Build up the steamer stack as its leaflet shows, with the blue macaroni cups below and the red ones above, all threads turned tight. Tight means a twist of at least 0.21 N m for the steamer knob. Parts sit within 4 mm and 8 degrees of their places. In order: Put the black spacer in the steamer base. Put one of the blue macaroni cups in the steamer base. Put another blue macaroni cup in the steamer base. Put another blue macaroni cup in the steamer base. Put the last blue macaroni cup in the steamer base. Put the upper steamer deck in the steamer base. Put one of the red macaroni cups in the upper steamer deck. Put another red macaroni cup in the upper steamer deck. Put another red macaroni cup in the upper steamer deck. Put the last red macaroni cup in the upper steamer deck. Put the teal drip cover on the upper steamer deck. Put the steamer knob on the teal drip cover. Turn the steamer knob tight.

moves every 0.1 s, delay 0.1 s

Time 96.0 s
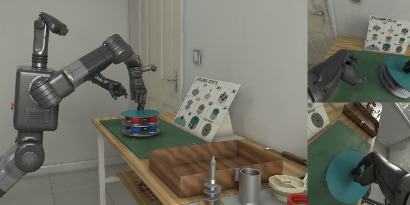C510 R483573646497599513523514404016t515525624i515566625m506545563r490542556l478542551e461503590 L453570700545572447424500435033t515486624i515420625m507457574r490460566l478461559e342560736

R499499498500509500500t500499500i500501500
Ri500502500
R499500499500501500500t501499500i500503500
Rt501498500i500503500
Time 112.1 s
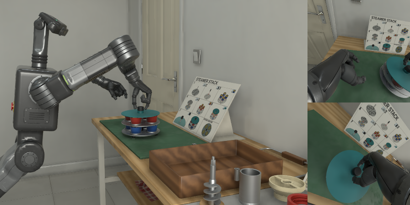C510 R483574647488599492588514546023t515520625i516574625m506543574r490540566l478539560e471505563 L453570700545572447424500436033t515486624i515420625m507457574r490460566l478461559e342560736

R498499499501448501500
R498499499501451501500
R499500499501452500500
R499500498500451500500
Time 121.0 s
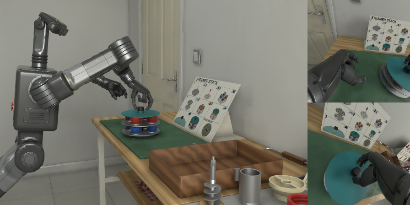C510 R483574646496600500600504494040t515522624i523580626m506576625r490540566l478540559e470506571 L453570700545572447424500436033t515486624i515420625m507457574r490460566l478461559e342560736

R499499499t500496500i500488500m500488500
Ri500487500m500488500
Ri500487500m500498500
Rt500509499i500498499m500497498
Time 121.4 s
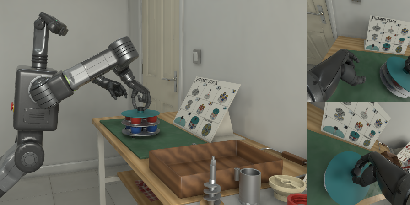C510 R483574646497600500600503494029t515520625i524565626m506564626r490540566l478540559e470506571 L453570700545572447424500436033t515486624i515420625m507457574r490460566l478461559e342560736

Rt502523495i499495497m500492496r500501498l501500498
R497499499500501500500t503534489i498488494m499486493r500500497
R499499498500506500500t502525492i498488496m499487494r500500497l501500497
R499498498500513500500t502521493i498489496m500488494r500500497
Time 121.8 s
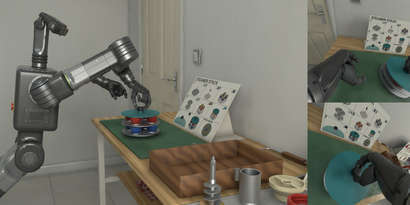C510 R483574646497600500600503492023t515526624i524564625m506564625r490540564l479540557e470506572 L453570700545572447424500436033t515486624i515420625m507457574r490460566l478461559e341560736

R499498498500519500500t502523492i498489496m500487494r500500497l500500498
R499498499500521500500t502522493m500488495r500500497l500500498
R499498499501521500500i498490497r500500497l500500498
R499498498501519500500r500501497l500501498
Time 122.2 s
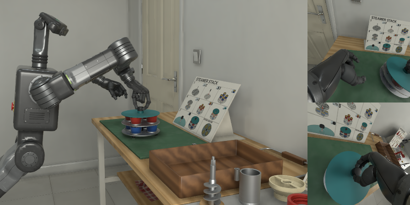C510 R483574646497600500594503465023t514525624i524564625m506564625r490540560l479540554e468506577 L453570700545572447424500436033t515486624i515420625m507457574r490460566l478461559e341560736

R499498498500518500500t504525492i498489496m499486494l500501498
R499498499500516500500t504528490i498487495m499484493r500501498l500501498e495501514
R499498499500514500500t505532488i498485495m499483492r500501498
R499498498500513500500l500501499
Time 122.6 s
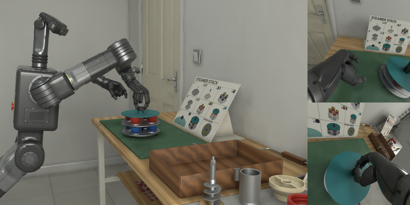C510 R483574646497600502582503443023t513526624i524564624m506564625r490541557l478541552e467507583 L453570700545572447424500436033t515486624i515420625m507457574r490460566l478461559e341560736

R499498498500513500500i497486495r500501499
R499498498500513500500r500502499
R499498498500513500500
R499498498501513501500
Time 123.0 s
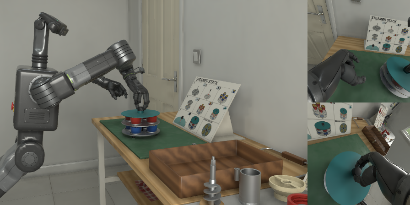C510 R483574646498600502569503428023t513526624i524564625m506564625r490543556l478542551e466509586 L453570700545572447424500436033t515486624i515420625m507457574r490460566l478461559e341560736

R499498498501509501500
R499498498500506500500t508532488
R499498499500505500500
R499498499500505500500e501506503
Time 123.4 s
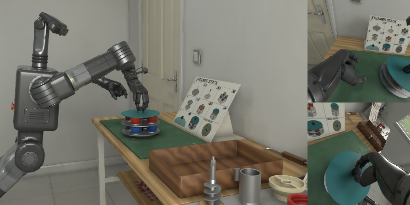C510 R483574646498600502560503420023t512526624i524563625m506564625r490543556l478542551e466510589 L453570700545572447424500436033t515486624i515420625m507457574r490460566l478461559e341560736

R499498498500504500500e503508501
R499498498501504500500t509532488e502506503
R499498498501505500500e502506501
R499498499500505500500
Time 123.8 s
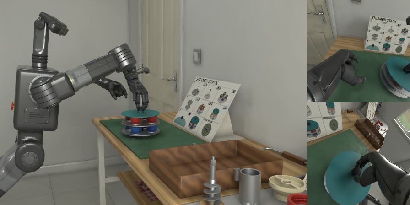C510 R483574646498600503555503416023t513526624i524563625m506564625r490543556l478542551e466512589 L453570700545572447424500436033t515486624i515420625m507457574r490460566l478461559e341560736

R499498499500505500500
R499498499500505500500e501507504
R499498499501505500500t510532487m499482491e502507502
R499498498501505500500
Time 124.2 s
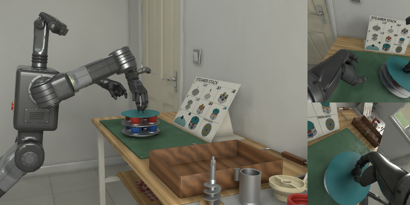C510 R483574646498600502549503413023t513526624i524563625m506564625r490543556l478542551e467515590 L453570700545572447424500436033t515486624i515420625m507457574r490460566l478461559e341560736

R499498498500505500500
R499498499500505500500
R499498499500505500500
R499498499501505500500
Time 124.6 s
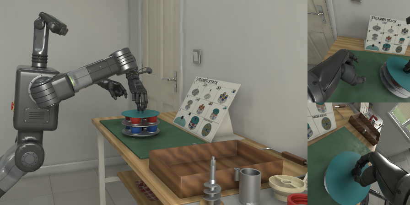C510 R483574646498600502544503410023t513526624i524564625m506564625r490543556l478542551e467516591 L453570700545572447424500436033t515486624i515420625m507457574r490460566l478461559e341560736

R499498498501505500500
R499498498500505501500
R499498499500505501500
R499498499501505500500t511532487
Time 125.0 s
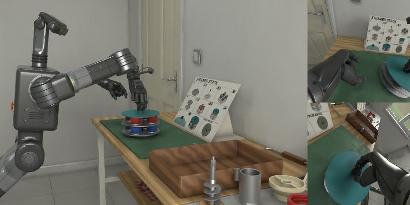C510 R483575646498600502538503407023t513526624i524564625m506564625r490543556l478542551e467517592 L453570700545572447424500436033t515486624i515420625m507457574r490460566l478461559e341560736

R499498499501505500500e497498504
R499498499500505500500
R499498499500505500500
R499498499501506500500
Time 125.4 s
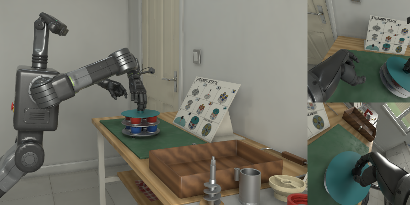C510 R483574646499600503532503405023t513526624i524564625m506564625r490543556l478542551e466516593 L453570700545572447424500436033t515486624i515420625m507457574r490460566l478461559e342560736

R499499499500499500500
hold
hold
hold
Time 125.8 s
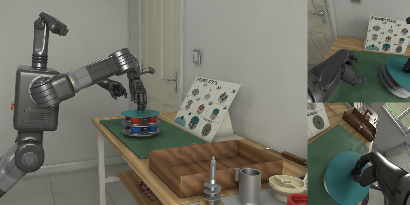C510 R483575646499600502533503406023t514526624i524564625m506564625r490543556l478542551e466516593 L453570700545572447424500436033t515486624i515420625m507457574r490460566l478461559e342560736

hold
Rt509526491i498488496m499485493
Rt504510498i499496499m500494498
Rt500499500i500501500m500501500
Rt500499500i500501500m500501500
Rt501499500i500502500m500501500
Rt501498500i500502500m500501500
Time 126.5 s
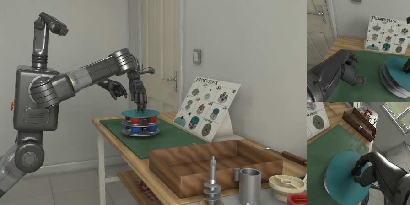C510 R483574646499600502533503406027t513524624i525566625m506566625r490543556l478542551e466517593 L453570700545572447424500436033t515486624i515420625m507457574r490460566l478461559e342560736

Rt501495500i499505500m500505500r500499501l500500501
Rt501492500i499510500m500510499r500498504l501498503
R500499498t501495500i499508500m500508500l500499503
Ri500504500r500499506l501498505
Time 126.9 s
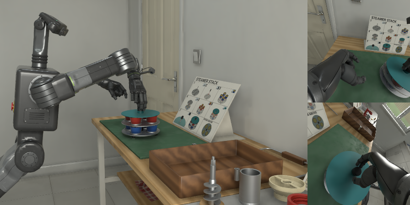C510 R483575646498600502532503405041t515518624i524574625m506574625r490542558l478541553e466517593 L453570700545572447424500436033t515486624i515420625m507457574r490460566l478461559e342560736

R500498498l500499503
R499492498r500500502l500500503e496492500
R498485495r500500502l500500502e495486498
R496477485r500499503l501499502e497479488
